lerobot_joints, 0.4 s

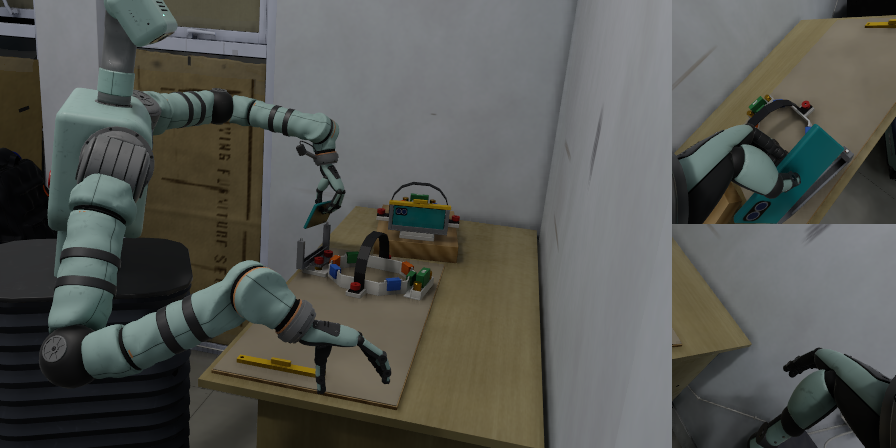R joints -10 36 37 120 62 -75 26, 388 -531 157, 30 -9 -95, 91 -27 31, 81, tips 12 -8 103, 17 87 105, 4 88 106. L joints 76 68 -69 86 121 -78 18, 536 269 178, -34 11 -93, -72 60 34, 4, tips 13 -30 104, 17 -46 105, 3 -46 105. Torso joints 238. Base. Camera 103 -1387 685, 26 92 -30, 97 -25 6
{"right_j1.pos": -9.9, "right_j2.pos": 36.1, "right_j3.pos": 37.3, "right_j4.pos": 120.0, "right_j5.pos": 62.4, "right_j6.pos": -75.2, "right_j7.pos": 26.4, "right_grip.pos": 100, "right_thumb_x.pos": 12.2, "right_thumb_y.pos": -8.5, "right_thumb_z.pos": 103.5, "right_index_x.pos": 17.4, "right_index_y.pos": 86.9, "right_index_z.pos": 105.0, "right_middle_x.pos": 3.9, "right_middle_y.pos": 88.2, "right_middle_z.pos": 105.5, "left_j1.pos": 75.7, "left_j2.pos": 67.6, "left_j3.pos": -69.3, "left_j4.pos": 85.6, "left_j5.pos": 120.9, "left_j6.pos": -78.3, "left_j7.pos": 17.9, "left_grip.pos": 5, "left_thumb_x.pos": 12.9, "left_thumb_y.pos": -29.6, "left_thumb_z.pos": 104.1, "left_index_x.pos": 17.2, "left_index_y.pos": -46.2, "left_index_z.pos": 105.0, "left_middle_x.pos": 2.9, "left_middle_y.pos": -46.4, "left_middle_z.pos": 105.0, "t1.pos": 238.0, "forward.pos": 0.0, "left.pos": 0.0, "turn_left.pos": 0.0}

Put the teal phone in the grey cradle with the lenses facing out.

{"right_j1.pos": -10.0, "right_j2.pos": 36.1, "right_j3.pos": 37.3, "right_j4.pos": 120.0, "right_j5.pos": 62.4, "right_j6.pos": -75.2, "right_j7.pos": 26.4, "right_grip.pos": 100, "right_thumb_x.pos": 12.2, "right_thumb_y.pos": -8.5, "right_thumb_z.pos": 103.5, "right_index_x.pos": 17.4, "right_index_y.pos": 87.4, "right_index_z.pos": 105.2, "right_middle_x.pos": 4.0, "right_middle_y.pos": 89.0, "right_middle_z.pos": 105.5, "left_j1.pos": 73.8, "left_j2.pos": 66.7, "left_j3.pos": -69.4, "left_j4.pos": 84.9, "left_j5.pos": 118.2, "left_j6.pos": -76.1, "left_j7.pos": 16.6, "left_grip.pos": 0, "left_thumb_x.pos": 14.3, "left_thumb_y.pos": -43.6, "left_thumb_z.pos": 99.1, "left_index_x.pos": 16.9, "left_index_y.pos": -37.1, "left_index_z.pos": 101.1, "left_middle_x.pos": 3.6, "left_middle_y.pos": -41.4, "left_middle_z.pos": 102.6, "t1.pos": 238.1, "forward.pos": 0.0, "left.pos": 0.0, "turn_left.pos": 0.0}
